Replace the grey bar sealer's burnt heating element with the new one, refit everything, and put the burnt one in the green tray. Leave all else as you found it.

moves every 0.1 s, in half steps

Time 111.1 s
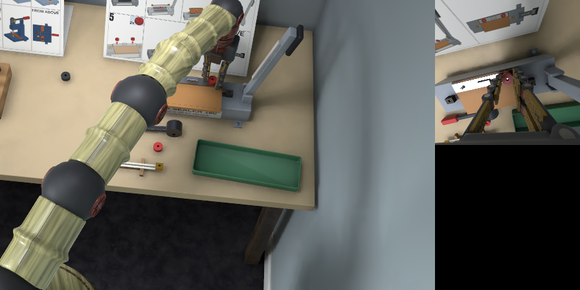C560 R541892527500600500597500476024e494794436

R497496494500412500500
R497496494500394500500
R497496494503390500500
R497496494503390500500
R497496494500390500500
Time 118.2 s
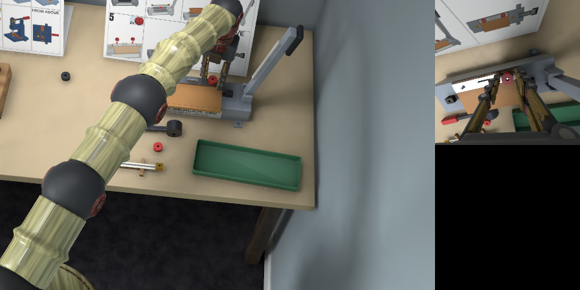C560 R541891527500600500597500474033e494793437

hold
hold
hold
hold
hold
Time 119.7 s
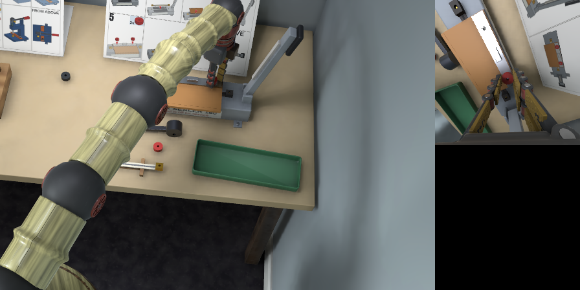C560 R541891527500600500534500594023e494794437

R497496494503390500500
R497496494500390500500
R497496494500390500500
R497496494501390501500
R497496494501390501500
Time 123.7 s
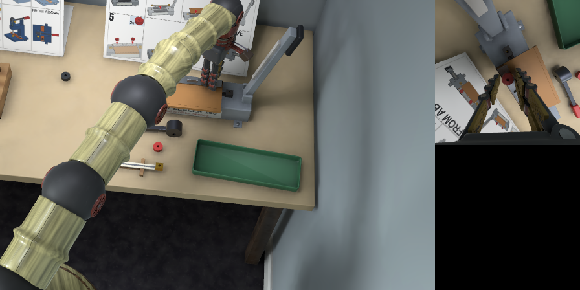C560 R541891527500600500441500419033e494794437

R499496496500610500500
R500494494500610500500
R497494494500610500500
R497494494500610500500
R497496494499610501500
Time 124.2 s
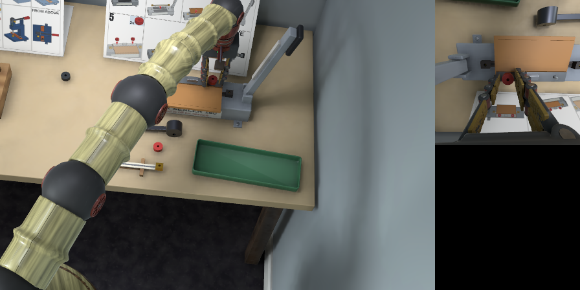C560 R541891527500600501401500510033e494793436

R497496494499610501500
R500496494499608499500
R499494496499608499500
R497496494500610500500
R497496494500610500500
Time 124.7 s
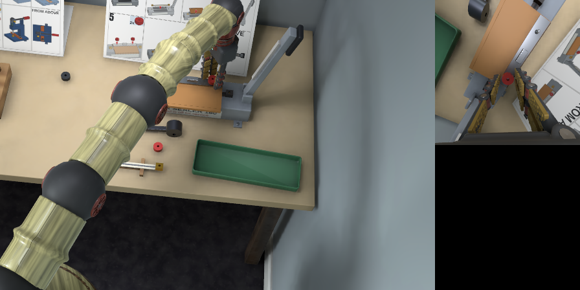C560 R541891527500600500459500591033e494794437

R497494494500610500500
R497494494500610500500
R497496494500610500500
R497496494500610500500
R496496496500610500500
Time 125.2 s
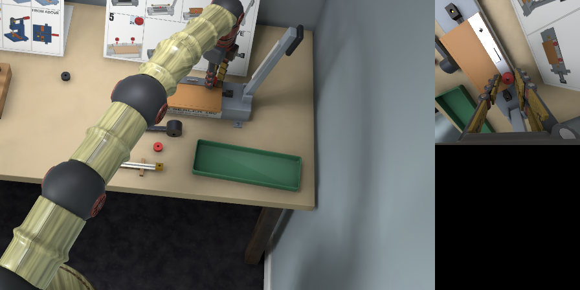C560 R541891527500600500558500582033e494793436

R496494496500610500500
R496496496499610501500
R496496496500610500500
R497496494499610499500
R499492496499602499500
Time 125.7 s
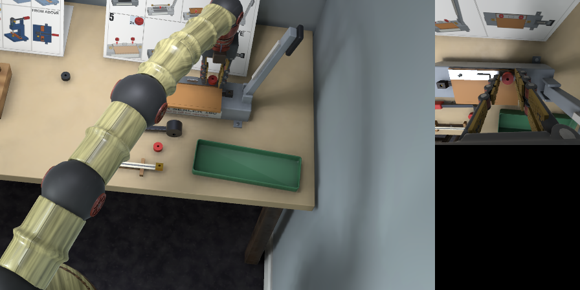C560 R541891527500600500600500492033e494793436

R499496496500562500500
R497496497500522500500
hold
R499496496500500500484
R499496496
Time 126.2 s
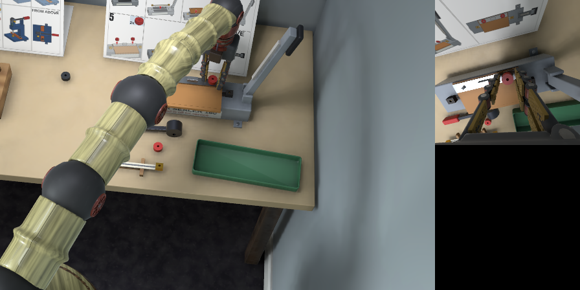C560 R541891527500600500596500473033e494794437

hold
hold
hold
hold
hold
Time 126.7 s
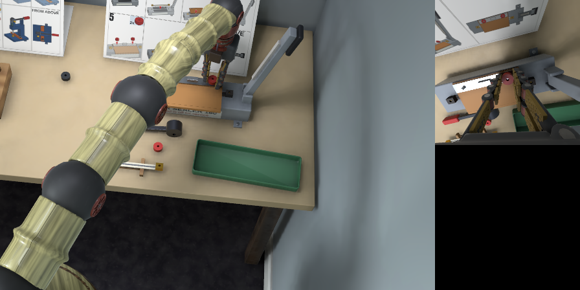C560 R541891527500600500596500473024e494794437

hold
R497494494501492499492
R497494494503454500500
R497494494501412501500
R497494494500394500500
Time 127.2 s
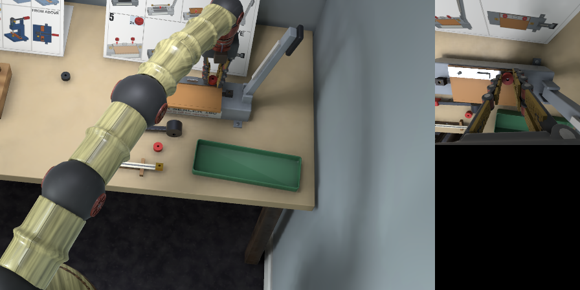C560 R541891527500600500598500517023e494793436

R497494494500390500500
R499494493501390501500
R499494493501390501500
R499494493500390500500
R497494494501390499500
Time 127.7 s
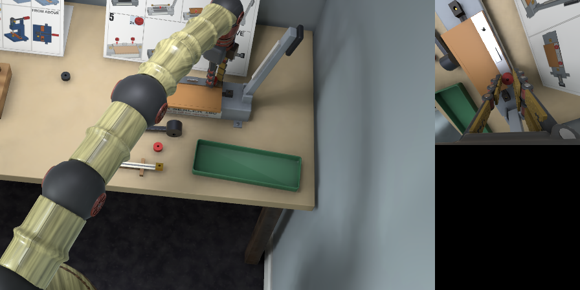C560 R541891527500600500535500594023e494793436

R497494494503390500500
R500494494501390501500
R500494494500390500500
R499494496500390500500
R499494496501390501500
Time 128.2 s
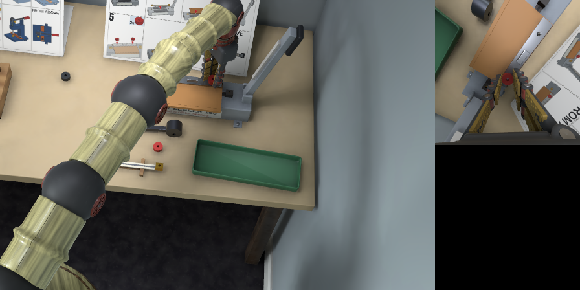C560 R541891527500600500436500577023e494794437

R499494496503390500500
R499494496503390500500
R499494496500390500500
R499494496500390500500
R499494496501390501500
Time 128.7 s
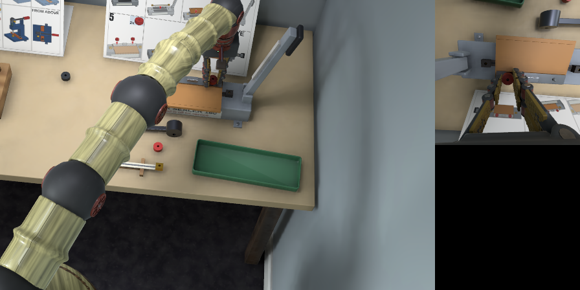C560 R541891527500600500401500484023e494794437

R499494496501390501500
R499494496501390499500
R497494494501392499500
R497494494501392499500
R497494494503390500500
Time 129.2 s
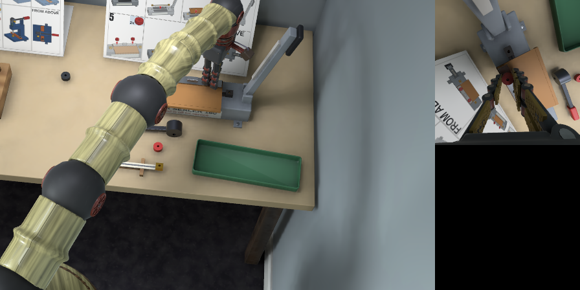C560 R541891527500600500463500407023e494794437

R497494494503390500500
R497494494501390499500
R497494494501390499500
R497494494503390500500
R497494494501398501500
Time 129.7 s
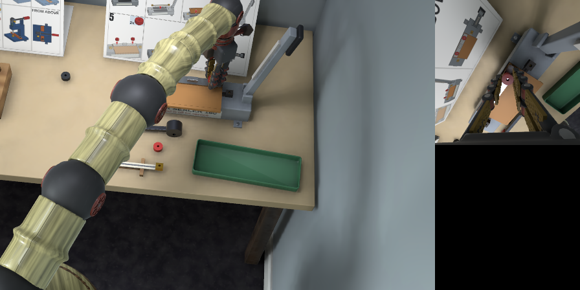C560 R541891527500600500553500415023e494793437

R497496494501436501500
hold
R497496494500496500500
hold
hold
R497496494500500500510
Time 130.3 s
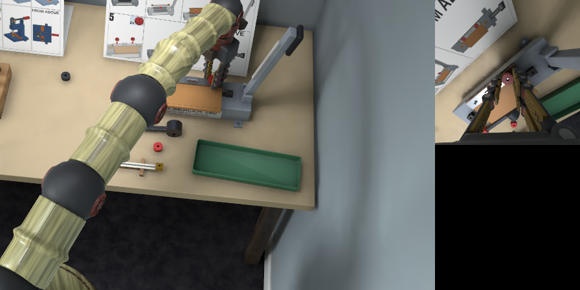C560 R541891527500600500575500434023e494794437

hold
hold
hold
hold
R499494496
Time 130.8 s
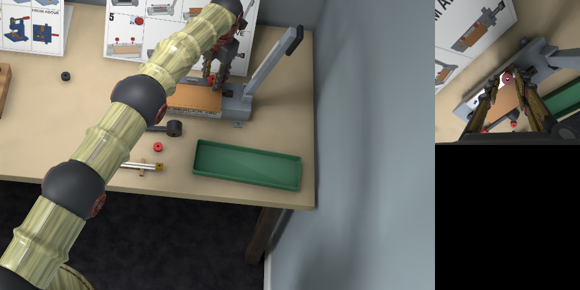C560 R541891527500600500575500434033e494794437

R499494496501508501500
R499494496500544500500
R499496496500584500500
R497496497500602500500
R499496496499604499500
